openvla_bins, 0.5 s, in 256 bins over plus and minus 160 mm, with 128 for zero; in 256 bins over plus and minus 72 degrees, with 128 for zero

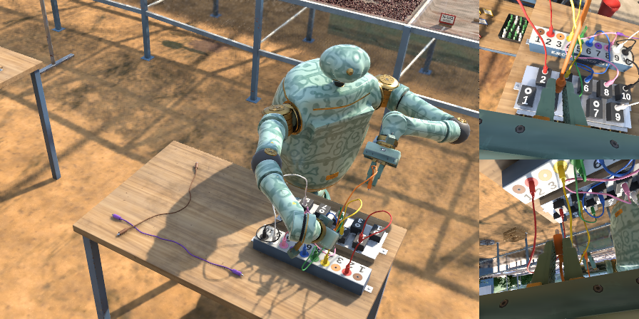R 265 217 1576, 50 21 84, -71 -45 54, 12. L 429 71 1788, -40 91 -13, -87 -33 38, 12. Base. Camera 1341, 4 -79 -61

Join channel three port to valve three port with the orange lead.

137 187 181 129 128 127 0 118 194 168 128 128 128 1 128 128 128
